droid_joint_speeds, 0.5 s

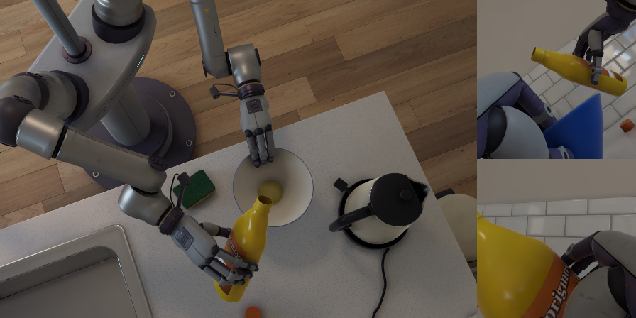R joints -4 25 93 23 -28 -7, 712 -292 1116, 78 26 -57, 61 -49 62, 91, tips 18 -4 137, 27 104 139, 5 104 138, -16 103 134. L joints -21 41 109 -33 -48 0, 633 -74 1031, 55 -57 -61, -38 47 -80, 0, tips 17 -38 136, 23 -56 138, 6 -53 135, -12 -53 134. Camera 756 -375 2246, -13 22 -97, 86 51 0

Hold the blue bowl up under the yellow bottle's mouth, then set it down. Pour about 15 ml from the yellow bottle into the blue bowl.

[0.08, 0.15, -0.19, -0.17, 0.16, 0.82, 0.27, 0.000, 0.000, 0.000, 0.000, 0.000, 0.000, 0.000, 0.000, 0.000, 0.000, 0.000, 0.000, 0.00, 0.01, 0.01, 0.01, -0.01, 0.00, 1.00, 0.000, 0.000, 0.000, 0.000, 0.000, 0.000, 0.000, 0.000, 0.000, 0.000, 0.000, 0.000]
